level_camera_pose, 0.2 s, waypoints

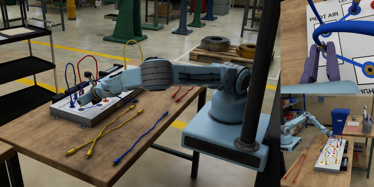R -259 589 1220, -74 52 42, 49 0 87, 14. Base. Camera 685, 0 42 91, 100 -1 0
R435647555426552542549500587014 B500500500

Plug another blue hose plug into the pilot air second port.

R436651555426552542549500587000
